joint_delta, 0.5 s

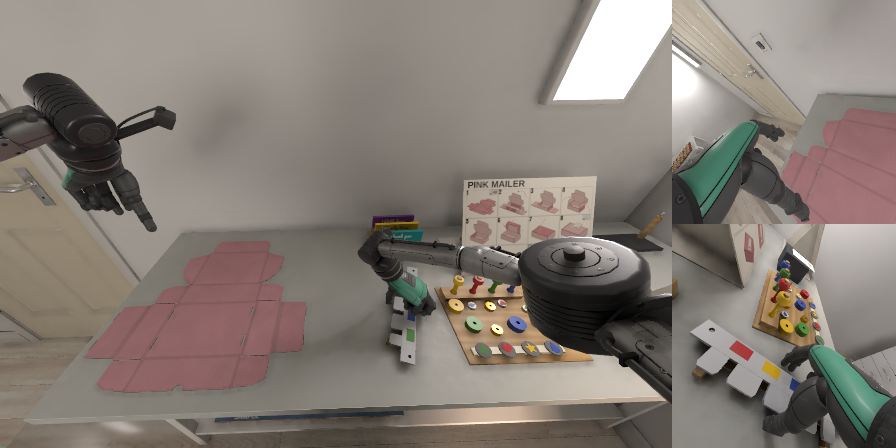R joints 85 5 -116 56 80 -96 154, 526 -114 20, 0 1 -100, -16 -99 -1, 78, tips 15 0 124, 24 93 125, 6 93 125, -10 40 66, -22 39 60. L joints 114 85 -92 116 61 -106 88, 427 452 327, 1 0 -100, -42 -91 -1, 96, tips 15 12 123, 24 -106 124, 6 -107 125, -10 -40 66, -21 -39 59. Torso joints 296. Base. Head 9 31. Camera 121 14 568, 80 13 -58, 15 -99 -1

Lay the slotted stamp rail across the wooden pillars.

R487492498482494508495501t500500500i500500500m500500500r500500501l500500500 L500498500499500500500500t501500500i500500500m499500500r500500500l500500500 B500500500 E500500
